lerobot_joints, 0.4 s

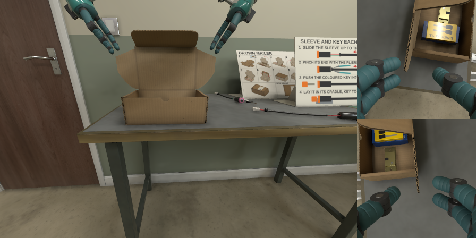R joints 112 51 -44 47 -81 100 -149, 671 -174 1028, 5 50 -86, 100 -8 1, 38, tips 0 -28 146, 12 27 147, -12 27 147. L joints 113 54 -50 50 -75 97 -148, 667 181 1023, 5 -51 -86, -100 -9 -1, 38, tips 0 28 145, 12 -27 147, -12 -27 146. Torso joints 379. Base. Head -4 20. Camera 188 -6 943, 94 -6 -34, -7 -100 0
{"right_j1.pos": 112.4, "right_j2.pos": 50.5, "right_j3.pos": -44.0, "right_j4.pos": 46.6, "right_j5.pos": -81.1, "right_j6.pos": 99.8, "right_j7.pos": -149.3, "right_grip.pos": 30, "right_thumb_x.pos": 0.0, "right_thumb_y.pos": -28.0, "right_thumb_z.pos": 145.6, "right_index_x.pos": 11.5, "right_index_y.pos": 26.7, "right_index_z.pos": 146.5, "right_middle_x.pos": -11.5, "right_middle_y.pos": 26.9, "right_middle_z.pos": 146.8, "left_j1.pos": 112.6, "left_j2.pos": 53.9, "left_j3.pos": -49.9, "left_j4.pos": 49.5, "left_j5.pos": -75.2, "left_j6.pos": 96.8, "left_j7.pos": -148.5, "left_grip.pos": 30, "left_thumb_x.pos": 0.0, "left_thumb_y.pos": 27.9, "left_thumb_z.pos": 145.3, "left_index_x.pos": 11.5, "left_index_y.pos": -26.6, "left_index_z.pos": 146.6, "left_middle_x.pos": -11.5, "left_middle_y.pos": -26.9, "left_middle_z.pos": 146.3, "t1.pos": 379.0, "forward.pos": 0.0, "left.pos": 0.0, "turn_left.pos": 0.0, "pan.pos": -3.9, "tilt.pos": 20.1}

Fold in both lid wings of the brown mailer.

{"right_j1.pos": 112.5, "right_j2.pos": 49.7, "right_j3.pos": -44.3, "right_j4.pos": 46.1, "right_j5.pos": -81.6, "right_j6.pos": 99.0, "right_j7.pos": -150.5, "right_grip.pos": 30, "right_thumb_x.pos": 0.0, "right_thumb_y.pos": -28.8, "right_thumb_z.pos": 145.7, "right_index_x.pos": 11.5, "right_index_y.pos": 26.6, "right_index_z.pos": 146.7, "right_middle_x.pos": -11.5, "right_middle_y.pos": 27.0, "right_middle_z.pos": 146.9, "left_j1.pos": 112.7, "left_j2.pos": 54.0, "left_j3.pos": -50.1, "left_j4.pos": 50.4, "left_j5.pos": -75.8, "left_j6.pos": 96.3, "left_j7.pos": -148.8, "left_grip.pos": 30, "left_thumb_x.pos": 0.0, "left_thumb_y.pos": 27.9, "left_thumb_z.pos": 145.2, "left_index_x.pos": 11.5, "left_index_y.pos": -26.9, "left_index_z.pos": 146.6, "left_middle_x.pos": -11.5, "left_middle_y.pos": -27.3, "left_middle_z.pos": 146.4, "t1.pos": 379.0, "forward.pos": 0.1, "left.pos": 0.1, "turn_left.pos": 0.0, "pan.pos": -3.9, "tilt.pos": 20.1}
